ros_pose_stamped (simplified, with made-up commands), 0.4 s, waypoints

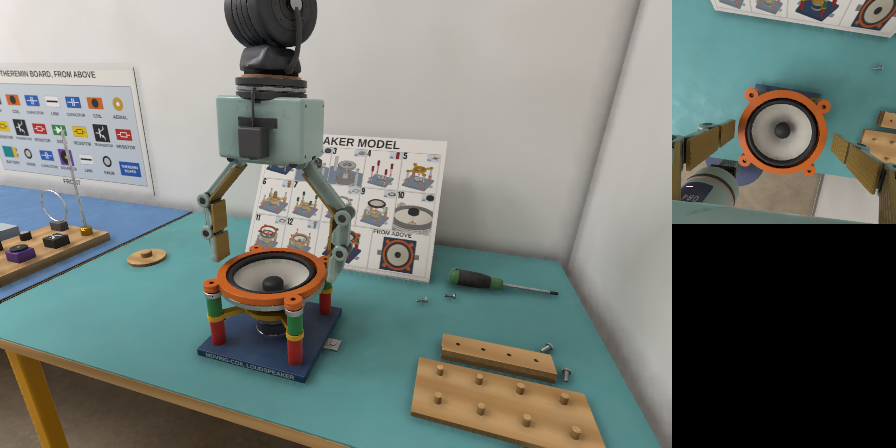R 533 -337 119, -5 1 -100, 1 -100 -1, 172. Camera 95 -565 375, 89 27 -36, 30 -95 2
pose: {position: {x: 0.5334, y: -0.3367, z: 0.1185}, orientation: {x: -1.000, y: -0.003, z: 0.023, w: 0.004}}
gripper: {position: 0.1715}

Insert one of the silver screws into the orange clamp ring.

pose: {position: {x: 0.5752, y: -0.3978, z: 0.1581}, orientation: {x: -0.988, y: -0.155, z: 0.020, w: 0.007}}
gripper: {position: 0.1241}
